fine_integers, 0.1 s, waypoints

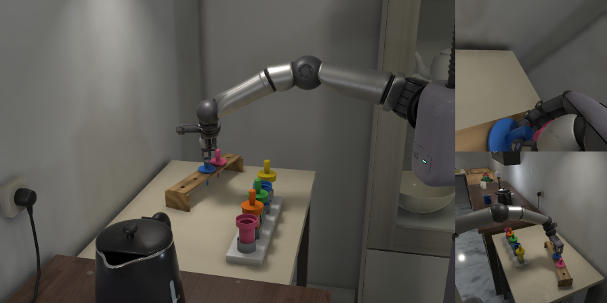R 585 -451 101, 0 0 -100, -7 -100 0, 13, tips 13 25 105, 20 50 106, 5 50 106, -8 34 55. Base. Camera 651 1008 658, -8 -94 -34, -100 10 -2
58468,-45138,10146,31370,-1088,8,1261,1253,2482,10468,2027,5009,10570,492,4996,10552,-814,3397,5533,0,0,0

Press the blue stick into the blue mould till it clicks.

58468,-45138,13146,31369,-1153,-15,0,1351,3677,10091,1941,4503,10361,492,4500,10289,-814,3397,5334,-17,-19,0
